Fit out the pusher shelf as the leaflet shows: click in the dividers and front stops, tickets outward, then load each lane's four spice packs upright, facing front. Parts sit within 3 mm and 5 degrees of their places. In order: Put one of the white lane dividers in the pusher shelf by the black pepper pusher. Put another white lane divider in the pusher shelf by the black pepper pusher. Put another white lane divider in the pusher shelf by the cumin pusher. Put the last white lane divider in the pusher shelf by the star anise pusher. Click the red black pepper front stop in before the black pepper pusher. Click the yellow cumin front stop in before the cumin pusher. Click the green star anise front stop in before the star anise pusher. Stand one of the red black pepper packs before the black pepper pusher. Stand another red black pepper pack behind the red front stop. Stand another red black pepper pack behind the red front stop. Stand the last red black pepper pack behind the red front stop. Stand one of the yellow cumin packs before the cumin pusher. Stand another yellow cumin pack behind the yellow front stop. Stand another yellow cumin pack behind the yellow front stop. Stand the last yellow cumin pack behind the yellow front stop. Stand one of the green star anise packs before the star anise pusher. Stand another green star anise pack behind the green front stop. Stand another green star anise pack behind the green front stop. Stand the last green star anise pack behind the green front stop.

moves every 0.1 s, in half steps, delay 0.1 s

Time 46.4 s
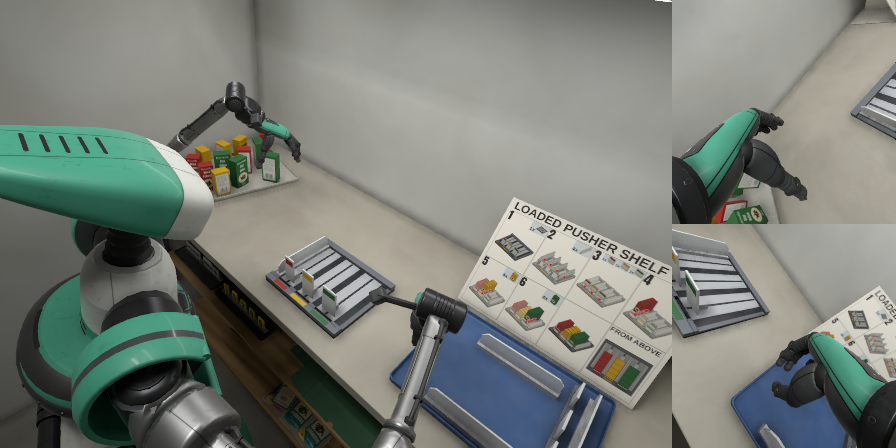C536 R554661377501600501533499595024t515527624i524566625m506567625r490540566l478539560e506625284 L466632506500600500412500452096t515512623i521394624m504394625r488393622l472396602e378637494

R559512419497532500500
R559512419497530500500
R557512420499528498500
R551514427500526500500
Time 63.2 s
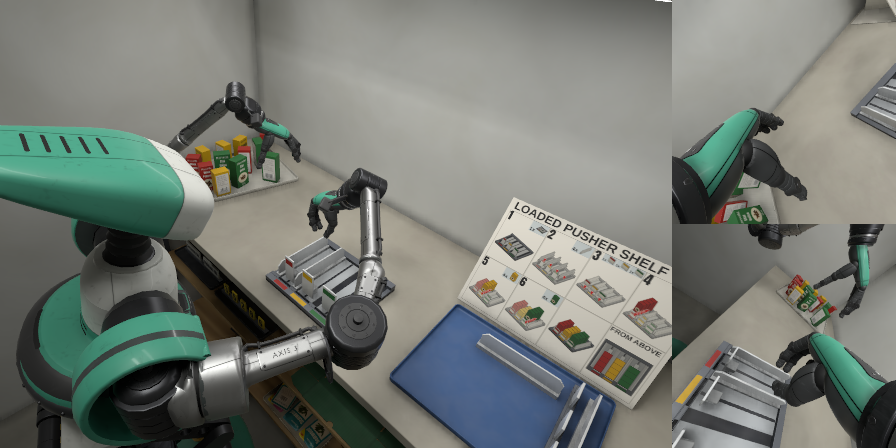C536 R501649448495600505434493574020t515529624i523564625m506564625r490540566l478539559e514623350 L466632507500600500412500452096t515512623i521394624m504394625r487393622l472396602e378637494

hold
B502498505
B506491518
B512481536
B517475550
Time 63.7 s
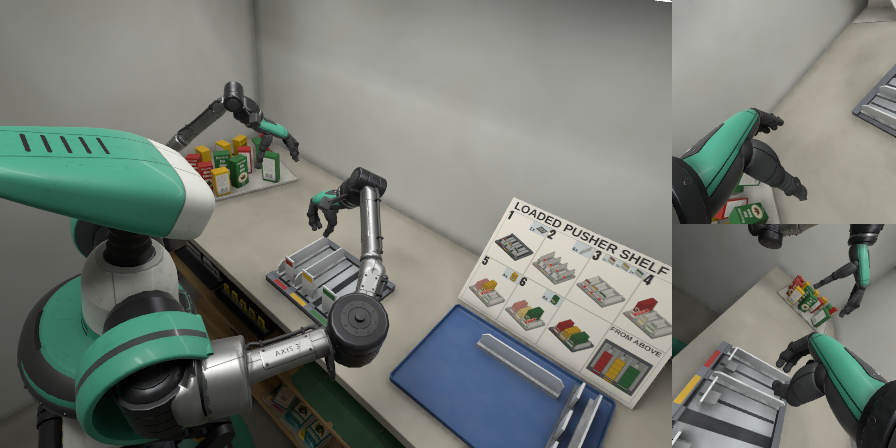C536 R500649449495600505432493573020t515529624i523564625m506564625r490540566l478539559e517624351 L463632507500600500413501450096t515512623i521394624m504394625r488393622l472396602e377637492

B519472555
B518474552
B514479543
R494498502 B508488526
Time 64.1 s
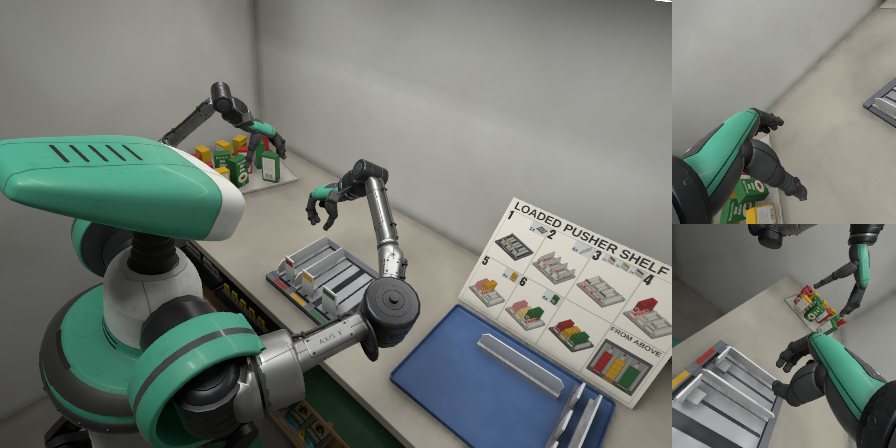C536 R500649456494600504422493562020t515529624i523564625m506564625r490540566l478539559e530624363 L455632508500600501422500438096t515512623i521394624m504394625r488393622l472396602e370637481

hold
hold
hold
hold
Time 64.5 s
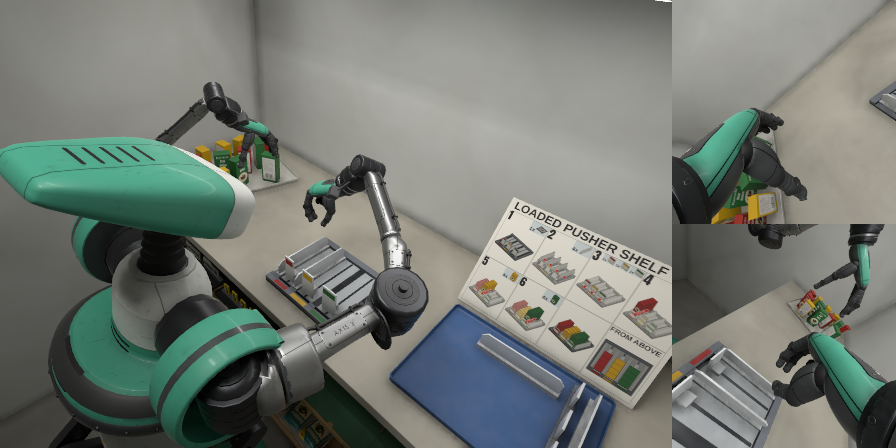C536 R498649459494600503419493558020t515529624i523564625m506564625r490540566l478539559e533623367 L450632509500600501425500434096t515512623i521394624m504394625r487393622l472396602e368637477

hold
R514502492500510500500m500499500
R528502484500520500500t501509498i500496499m500495498r500500499l500501499
R544504475500528500500t500501500i500499500m500499500r500500501l501500500
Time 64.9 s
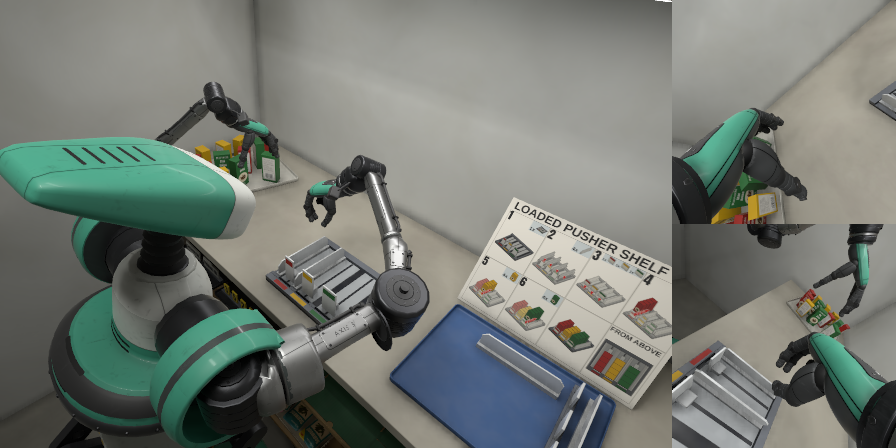C536 R499649459494600504420493560020t515529624i523564625m506564625r490540566l478539559e534624365 L451632509500600500425500434096t515512623i521394624m504394625r488393622l472396602e368637477

R554506469499534498500t500507499i500497500m500497499r500500499
R559506469499538498500t501516495i499492498m499492497r500501498l500500498
R559506469500538500500t500501500i500499500m500499500r500501500l500501500e522490436
R558506467500538500500t499494502i500502501m500504502r500500501l500500501e519490438
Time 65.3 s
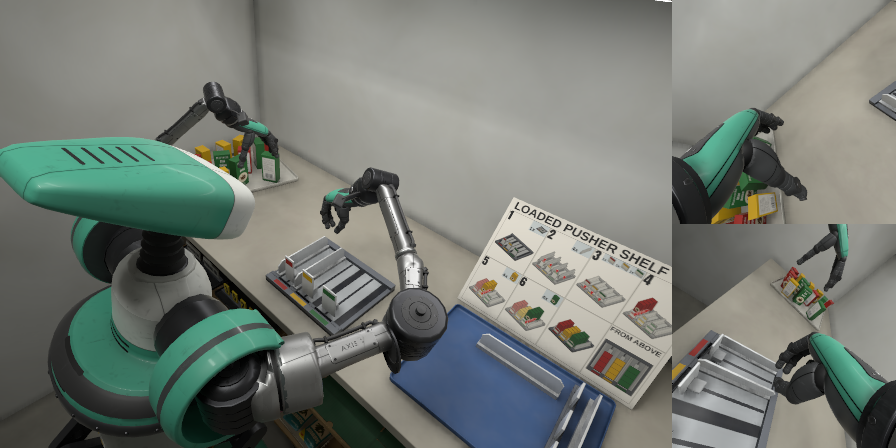C536 R510650453496600505437494578007t516537622i523560625m506559624r490540565l479539559e539624353 L451632509500600500425500434096t515512623i521394624m504394625r487393622l472396602e368637477

R558506464497538500500
R558506464497538500500
R559506466500538500500m500501500
R560508463500538500500
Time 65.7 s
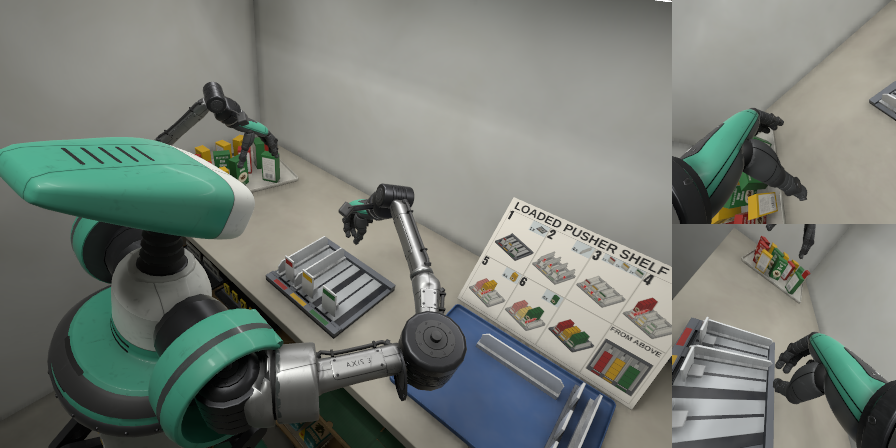C536 R523652446497600505462494592015t515532624i523562626m506562626r490540566l479539560e543623340 L451632509500600500425500434096t515512623i521394624m504394625r487393622l472396602e368637477

R560506463499538498500
R560504463497538500500e501488452
R560506460497538500500
R560506460499538498500
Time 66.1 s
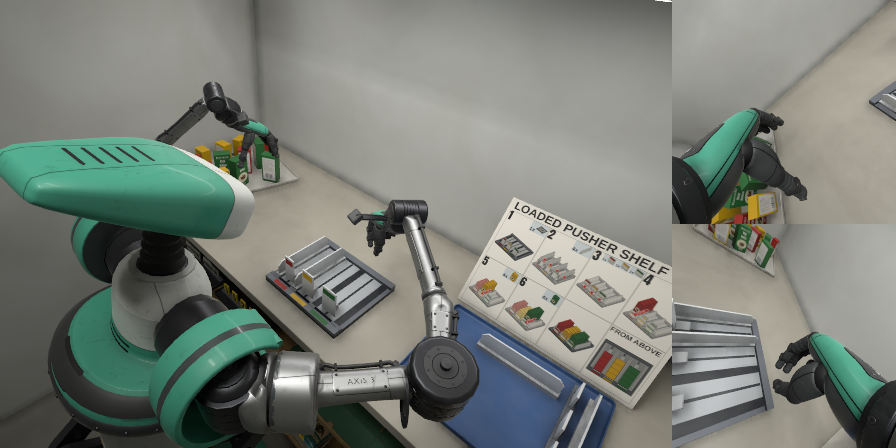C536 R536653438498600505491495599015t515532624i523562626m506563625r490540566l479539560e544622329 L451632509500600501425500434096t515512623i521394624m504394625r487393622l472396602e368637477

R559506459499536498500
R559506459497536500500
R558506457497538500500
R559506456500538500500
